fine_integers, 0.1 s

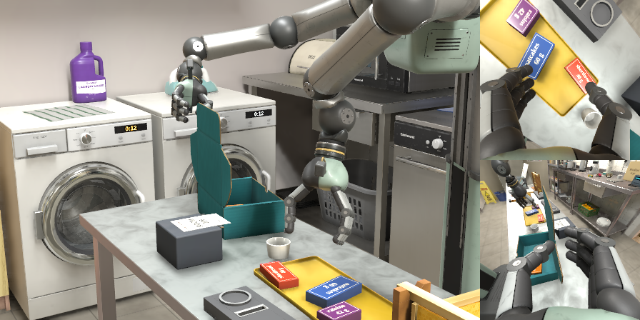R 622 -142 267, -1 96 -30, 100 3 7, 16, tips 0 -17 145, 23 16 146, 0 16 146, -23 16 146. L 393 373 112, 24 31 -92, 89 -45 8, 85, tips 0 52 145, 23 -51 146, 0 -50 147, -23 -50 147. Base. Camera 645 1621 584, -8 -97 -25, -100 9 -1
62194,-14150,26710,-13745,-14958,-10971,1592,0,-1743,14463,2303,1619,14622,0,1619,14622,-2303,1619,14622,39252,37271,11177,-24989,-15672,-5675,8457,0,5191,14488,2303,-5054,14650,0,-5036,14678,-2303,-4991,14698,0,0,0

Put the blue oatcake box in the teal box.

62130,-14077,26688,-13746,-14969,-10965,1642,0,-1787,14477,2303,1632,14617,0,1632,14617,-2303,1632,14617,37950,41781,10121,-26265,-11465,-5927,8502,0,5288,14482,2303,-5101,14646,0,-5027,14686,-2303,-4962,14693,10,-7,-1
